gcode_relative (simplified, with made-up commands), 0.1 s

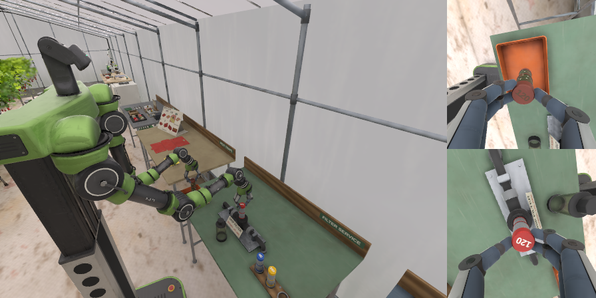R 662 4 182, -9 -1 -100, -99 6 9, 25, tips 0 -20 144, 12 23 146, -12 21 145. L 445 362 177, -8 0 -100, 99 -6 -8, 25, tips 0 26 144, 12 -16 146, -12 -17 146. Base. Camera 250 -787 1051, 31 82 -49, 93 -37 -3

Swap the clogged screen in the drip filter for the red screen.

T1 G91 G1 X0.2 Y-0.1 Z3.7 A0.0 B0.0 C0.0 S10.1
T2 G91 G1 X0.3 Y-0.1 Z-0.1 A0.0 B0.0 C0.0 S10.6
